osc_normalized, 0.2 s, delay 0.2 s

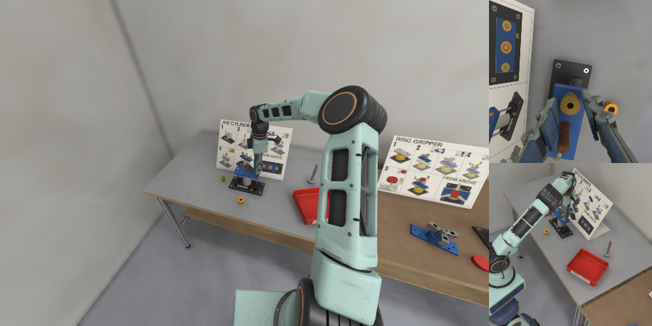R 595 96 163, -1 -1 -100, -98 -18 1, 34. Base. Camera 4 138 717, 75 3 -67, 4 -100 0

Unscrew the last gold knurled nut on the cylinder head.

[0.001, 0.001, 0.002, 0.001, 0.002, -0.624, 0.51, 0.000, 0.000, 0.000]
